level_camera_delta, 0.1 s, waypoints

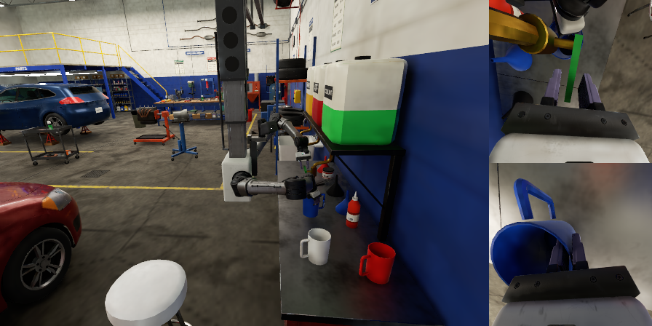R 431 778 1393, 38 91 16, 30 4 -95, 10. L 378 593 1521, 8 91 -40, -98 14 12, 32. Camera 931, -1 34 94, 100 4 0

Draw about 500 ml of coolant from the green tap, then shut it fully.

R500499500499501499490 L500510500499500501500
